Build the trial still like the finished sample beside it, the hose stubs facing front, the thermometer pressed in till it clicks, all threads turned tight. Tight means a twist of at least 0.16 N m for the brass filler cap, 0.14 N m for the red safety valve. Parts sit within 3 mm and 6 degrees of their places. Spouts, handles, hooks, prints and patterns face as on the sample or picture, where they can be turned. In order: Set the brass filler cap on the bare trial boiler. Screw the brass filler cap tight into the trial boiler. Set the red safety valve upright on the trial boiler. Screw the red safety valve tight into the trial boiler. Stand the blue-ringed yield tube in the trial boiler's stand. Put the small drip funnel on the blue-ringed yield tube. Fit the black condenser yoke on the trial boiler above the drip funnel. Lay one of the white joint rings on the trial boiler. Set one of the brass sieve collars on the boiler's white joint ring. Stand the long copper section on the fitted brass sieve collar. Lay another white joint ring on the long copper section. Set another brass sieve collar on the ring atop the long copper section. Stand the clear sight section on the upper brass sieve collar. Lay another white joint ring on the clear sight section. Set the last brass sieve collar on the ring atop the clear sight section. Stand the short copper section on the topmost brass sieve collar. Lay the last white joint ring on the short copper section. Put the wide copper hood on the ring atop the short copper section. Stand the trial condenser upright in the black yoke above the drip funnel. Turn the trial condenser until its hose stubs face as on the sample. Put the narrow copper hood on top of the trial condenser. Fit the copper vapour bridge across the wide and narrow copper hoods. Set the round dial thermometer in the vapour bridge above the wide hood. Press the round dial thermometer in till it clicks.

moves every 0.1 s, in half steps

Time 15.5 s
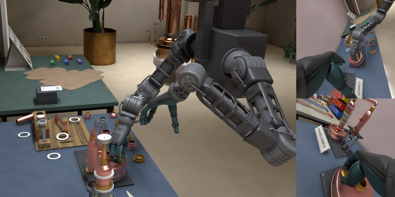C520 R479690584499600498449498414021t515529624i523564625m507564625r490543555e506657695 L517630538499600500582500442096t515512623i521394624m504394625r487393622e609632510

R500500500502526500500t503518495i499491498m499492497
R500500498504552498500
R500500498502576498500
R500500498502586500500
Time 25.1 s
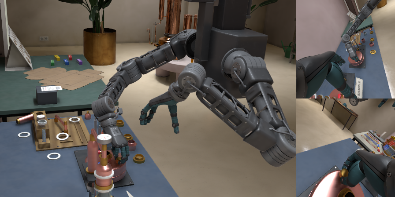C520 R479691584500600500554501416021t514529624i524565625m506564625r490542557e483629686 L517630538499600500582500442096t515512623i521394624m504394625r487393622e609632510

R502502502498590500500
R502502502500586500500
R502502502500584500500
R502502502500582500500e519530521
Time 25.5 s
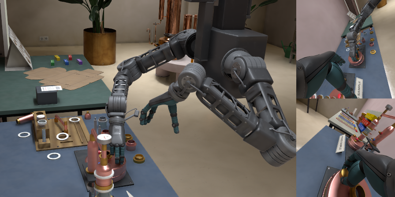C520 R479691584500600501497501400021t514529624i524565625m506564625r490543556e483630697 L517630538499600500582500442096t515512623i521394624m504394625r487393622e609632510

R504502502500586500500
R504502500500592500500
R502502500500600500500
R502502500500610502500
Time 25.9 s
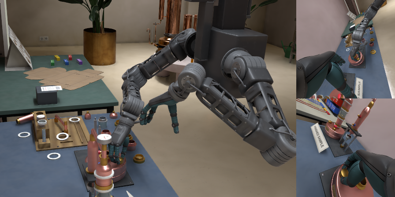C520 R479691584500600500436500423021t514529624i524565625m506564625r490543556e489640696 L517630538499600500582500442096t515512623i521394624m504394625r487393622e609632510

R502502498500606502500t504514496r500501500e544546436
R502502498500590502500m500493497
R502500498502560500500t502507499i499496499m500497499
R502500498502528500500t500501500i500501500m500501500r500499500
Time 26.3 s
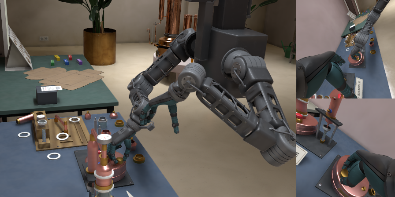C520 R479691584500600499406500466022t514528624i524565625m506564625r490543556e497648685 L517630538499600500582500442096t515512623i521394624m504394625r487393622e609631510

Rt500498500i500503500m500503500
Rt500497500i500505500m500504500
Rt501495500i500506500m500507500r500499503
Rt501496500i500504500m500505500r500499505
